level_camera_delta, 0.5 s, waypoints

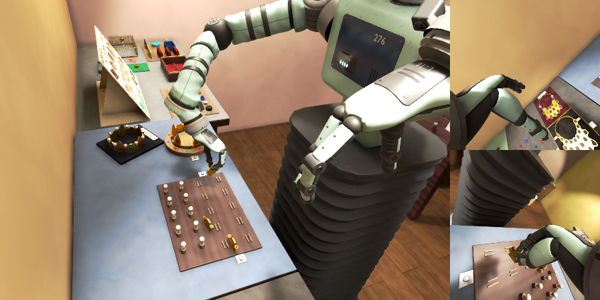R 0 558 657, -2 100 0, 85 1 -52, 0, tips 13 31 105, 20 46 105, 5 43 105. L 128 189 218, 0 100 0, 94 0 35, 81, tips 13 10 103, 18 -89 104, 3 -90 105. Base. Camera 651, 3 61 79, 100 -6 0

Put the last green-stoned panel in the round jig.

R469500556501402500499t500507498i500497500m499496498 L500500499500500500500 B500500500
